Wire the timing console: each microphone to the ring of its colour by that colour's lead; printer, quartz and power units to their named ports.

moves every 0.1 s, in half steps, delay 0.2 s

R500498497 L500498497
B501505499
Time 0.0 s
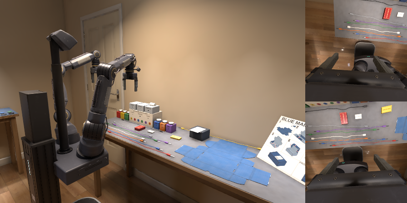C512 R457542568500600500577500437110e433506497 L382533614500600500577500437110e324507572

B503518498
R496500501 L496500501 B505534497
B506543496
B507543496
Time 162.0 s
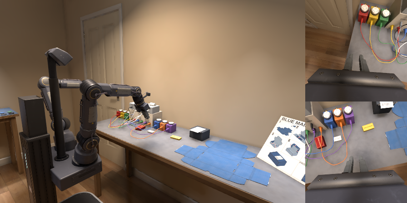C512 R489590551535588532567501425017e416529475 L363590658525588540585500447018e292532582

R499498499
hold
hold
hold
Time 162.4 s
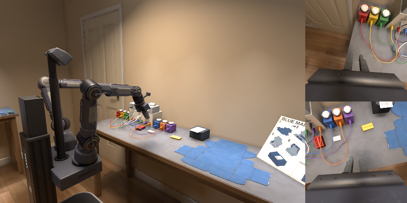C512 R490590551535588531566500425017e417529475 L363590659525588540585500447018e292532582

hold
hold
hold
hold
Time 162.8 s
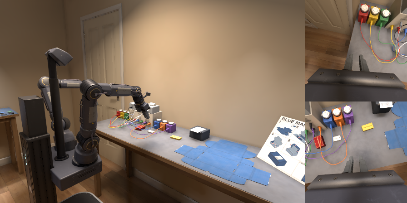C512 R490590551535588531566500425017e417529475 L363590659525588540585500447018e292532582

hold
hold
hold
hold
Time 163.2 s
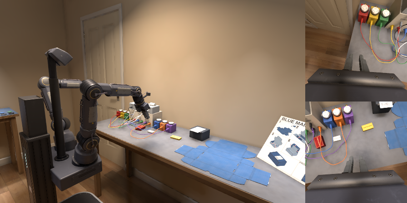C512 R490590551535588531566500425017e417529475 L363590659525588540585500447018e292532582

done
